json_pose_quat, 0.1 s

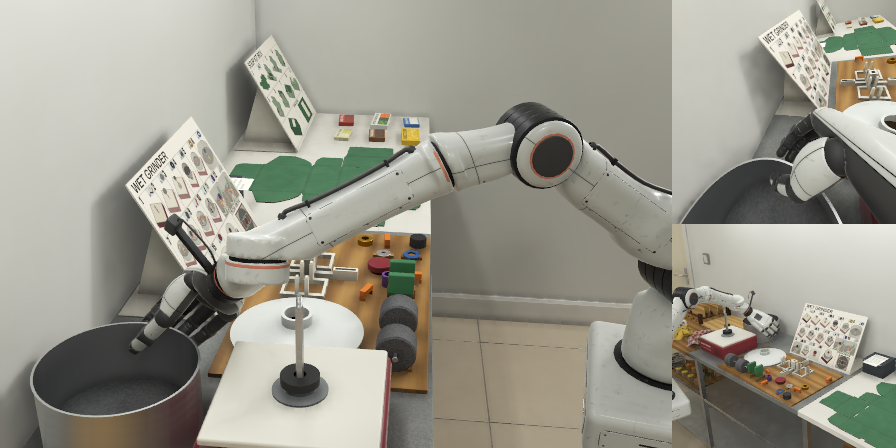R 861 292 872, 64 33 -69, 27 -94 -20, 30, tips 21 41 176, 30 92 178, 6 92 178, -18 93 173, -39 96 155. Base. Camera 266 1207 1541, 27 -87 -41, -95 -30 1
{"arm": {"position": [0.861, 0.292, 0.872], "rotation": [0.146, -0.916, -0.087, -0.363], "gripper": 0.030, "thumb": [0.021, 0.041, 0.176], "index": [0.030, 0.092, 0.178], "middle": [0.006, 0.092, 0.178], "ring": [-0.018, 0.093, 0.173], "little": [-0.039, 0.096, 0.155]}, "base": [0.000, 0.000, 0.000]}

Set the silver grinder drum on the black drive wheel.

{"arm": {"position": [0.862, 0.290, 0.859], "thumb": [0.021, 0.040, 0.176], "middle": [0.005, 0.093, 0.178]}}
